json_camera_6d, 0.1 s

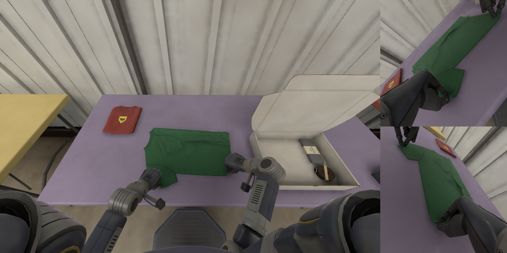R 192 218 686, -1 60 80, -70 -57 42, 0, tips 15 36 125, 17 51 125, 6 44 71, -10 40 64, -21 40 57. L -151 269 646, 1 60 80, -29 77 -57, 0, tips 15 -37 125, 17 -51 125, 6 -44 71, -10 -40 63, -21 -39 57. Base. Camera 691, 0 -61 -79
{"right": {"position": [0.192, 0.218, 0.686], "rotation": [-0.710, 0.557, -0.430, -0.704, -0.574, 0.419], "gripper": 0.000, "thumb": [0.015, 0.036, 0.125], "index": [0.017, 0.051, 0.125], "middle": [0.006, 0.044, 0.071], "ring": [-0.010, 0.040, 0.064], "little": [-0.021, 0.040, 0.057]}, "left": {"position": [-0.151, 0.269, 0.646], "rotation": [0.956, 0.231, -0.182, -0.294, 0.770, -0.567], "gripper": 0.000, "thumb": [0.015, -0.037, 0.125], "index": [0.017, -0.051, 0.125], "middle": [0.006, -0.044, 0.071], "ring": [-0.010, -0.040, 0.063], "little": [-0.021, -0.039, 0.057]}, "base": [0.000, 0.000, 0.000]}

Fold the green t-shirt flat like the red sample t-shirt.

{"right": {"position": [0.192, 0.221, 0.688], "rotation": [-0.710, 0.555, -0.433, -0.704, -0.573, 0.419], "gripper": 0.000, "thumb": [0.021, 0.080, 0.100], "index": [0.026, 0.012, 0.100], "middle": [0.006, 0.044, 0.069], "ring": [-0.010, 0.040, 0.062], "little": [-0.021, 0.040, 0.056]}, "left": {"position": [-0.152, 0.270, 0.648], "rotation": [0.956, 0.231, -0.182, -0.294, 0.769, -0.568], "gripper": 0.000, "thumb": [0.021, -0.081, 0.101], "index": [0.026, -0.012, 0.099], "middle": [0.006, -0.044, 0.069], "ring": [-0.010, -0.040, 0.061], "little": [-0.020, -0.039, 0.055]}, "base": [0.000, 0.000, 0.000]}
